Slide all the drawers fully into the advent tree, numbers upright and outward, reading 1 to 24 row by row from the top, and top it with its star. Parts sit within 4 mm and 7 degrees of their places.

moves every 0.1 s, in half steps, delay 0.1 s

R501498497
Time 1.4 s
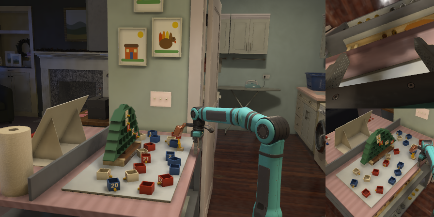C511 R557655712500600500468500405110

R501490497
R501476497
R501450496
R498420494
R494392489501500504500
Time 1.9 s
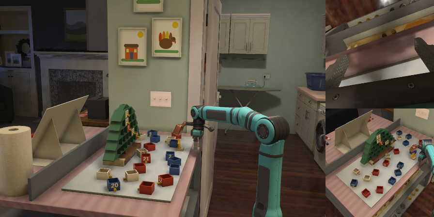C511 R557652712500600500468500405110

R485374480503498508500
R476364466505498513500
R463364453506498517500
R456364443507498521500
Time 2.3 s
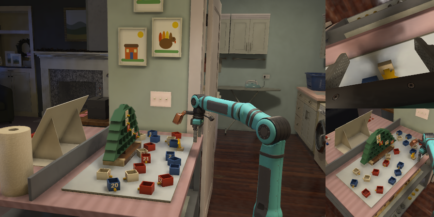C511 R554630709495600501468500405110

R448368437507496521500
R446370433507496521500
R444370433505496517500
R445370432504496515500
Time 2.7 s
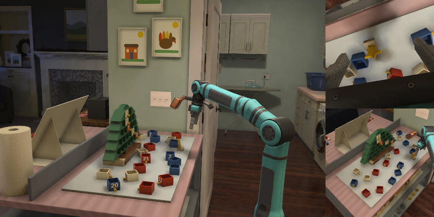C511 R545608699484599505470500405110

R446370432504496513500
R445372432503496512500
R445370431503496512500
R444370433503496512500
